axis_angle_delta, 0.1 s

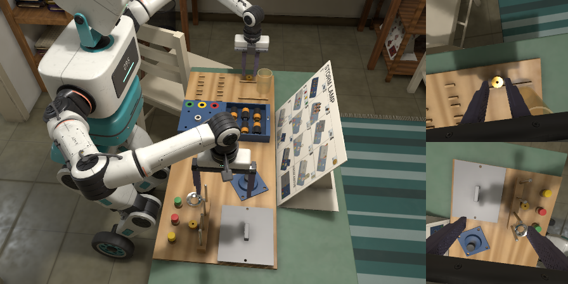R 513 -314 168, 0 1 -100, -99 -10 0, 128. L 507 344 51, 0 0 -100, 100 10 0, 34. Base. Camera 604 -866 1049, -13 63 -77, 98 19 -2

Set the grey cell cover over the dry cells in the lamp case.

right position: 3.7 -2.2 -1.1; rotation: -0.20 -0.94 0.27 0.1; gripper: 8.8
left position: 0.0 0.0 0.0
base: 0.0 0.0 0.0
